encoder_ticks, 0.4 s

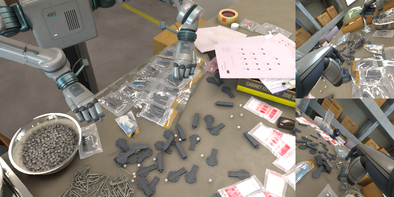R joints 132 36 47 113 34 48 -99, 614 -57 927, 37 8 -92, 90 19 38, 10, tips 18 27 104, 18 68 105, 6 36 87, -9 32 78, -18 32 70. L joints 77 73 113 100 -60 -69 11, 577 251 921, 3 -19 -98, -83 55 -13, 6, tips 17 -30 104, 18 -67 105, 6 -36 87, -9 -31 78, -19 -32 70. Torso joints 688. Camera 1129 -127 1562, -60 29 -74, 48 88 -5
3555,2456,2581,3339,2430,2595,925,10,18,27,104,18,68,105,6,36,87,-9,32,78,-18,32,70,2930,2873,3334,3180,1370,1268,2174,6,17,-30,104,18,-67,105,6,-36,87,-9,-31,78,-19,-32,70,688

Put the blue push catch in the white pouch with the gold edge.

3580,2488,2568,3359,2442,2591,906,10,18,27,104,18,68,105,6,36,87,-9,31,78,-18,32,70,2930,2873,3334,3181,1369,1268,2176,6,17,-30,104,19,-66,105,6,-36,86,-9,-31,78,-18,-33,71,688
